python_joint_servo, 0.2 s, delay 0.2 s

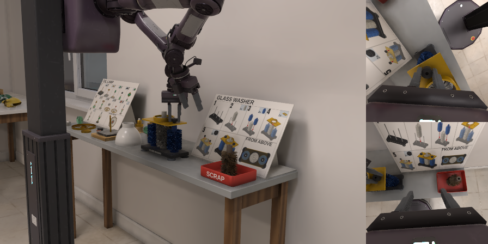R joints 89 72 -121 137 -50 -44 -40, 367 -230 996, 43 0 -90, 1 -100 0, 71. L joints 92 -3 -130 81 -50 8 -131, 445 -22 909, 0 0 -100, -80 60 0, 27. Torso joints 873. Base. Camera -641 -1403 1221, 62 76 -18, 77 -63 1
right.servo_j([1.556, 1.254, -2.116, 2.395, -0.868, -0.775, -0.693])
right.gripper.move(0.071)
left.servo_j([1.606, -0.051, -2.271, 1.408, -0.880, 0.140, -2.286])
left.gripper.move(0.027)
torso.move(0.873)
base.move(0.000, 0.000, 0.000)

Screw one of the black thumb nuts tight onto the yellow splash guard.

right.servo_j([1.556, 1.250, -2.115, 2.395, -0.871, -0.775, -0.689])
left.servo_j([1.605, -0.052, -2.269, 1.404, -0.882, 0.143, -2.283])
left.gripper.move(0.038)
